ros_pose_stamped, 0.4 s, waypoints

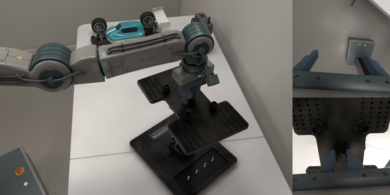R 748 -601 1050, 1 -1 -100, -99 10 -1, 25. L 450 378 1186, 0 0 -100, 0 -100 0, 110. Camera 300 -1017 1691, 39 56 -73, 81 -58 -1
right_pose: {position: {x: 0.7483, y: -0.6010, z: 1.0501}, orientation: {x: 0.670, y: -0.742, z: 0.005, w: 0.001}}
right_gripper: {position: 0.0254}
left_pose: {position: {x: 0.4499, y: 0.3776, z: 1.1864}, orientation: {x: -1.000, y: 0.000, z: 0.001, w: 0.001}}
left_gripper: {position: 0.1100}

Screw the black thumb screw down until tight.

right_pose: {position: {x: 0.7495, y: -0.6001, z: 1.0504}, orientation: {x: 0.198, y: -0.980, z: 0.005, w: -0.001}}
right_gripper: {position: 0.0240}
left_pose: {position: {x: 0.4503, y: 0.3778, z: 1.1861}, orientation: {x: -1.000, y: 0.000, z: 0.000, w: 0.000}}
